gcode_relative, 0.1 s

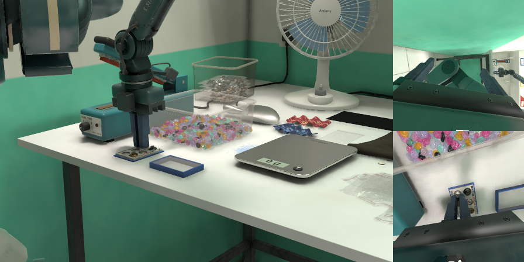R 331 -413 772, 3 -5 -100, -87 -50 0, 7. L 78 344 512, 80 -57 -18, -8 -41 91, 110. Base. Camera -788 -144 1125, 91 -32 -28, -33 -94 0

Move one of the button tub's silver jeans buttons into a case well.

T1 G91 G1 X0.0 Y-0.4 Z-1.0 A1.5 B0.6 C-0.1 S0.2
